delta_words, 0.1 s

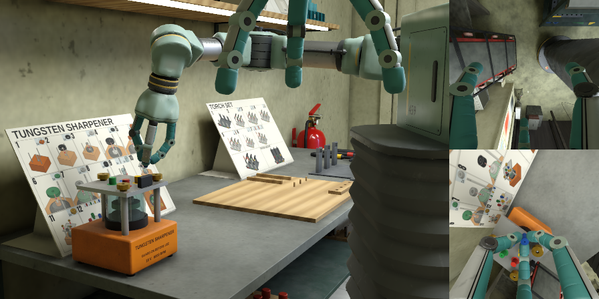R -165 192 1090, -25 96 14, 84 28 -46, 9, tips 0 -12 146, 12 6 146, -11 6 147. L 74 11 489, 0 100 0, 2 0 100, 142, tips 0 82 147, 71 -41 147, -71 -41 147. Base. Camera 397, 0 16 99, 100 0 0

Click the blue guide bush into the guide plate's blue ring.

R left 33 down 2 near 34 tipaway 1 tipleft 1 close 9t500506497i491495495m507497497 L near 1 tipaway 0 B500500500
